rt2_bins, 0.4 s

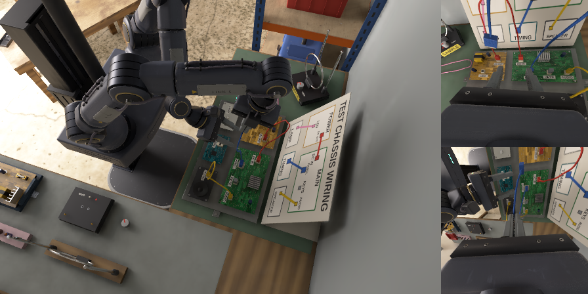R 532 -99 307, -24 -7 -97, 97 -1 -24, 2. L 483 -51 146, 74 12 -66, -1 -98 -19, 49. Base. Camera 615 -510 1029, -16 41 -90, 95 31 -3

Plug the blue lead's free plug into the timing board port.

0 128 128 128 128 129 128 255 125 155 168 149 129 129 142 128 128 128
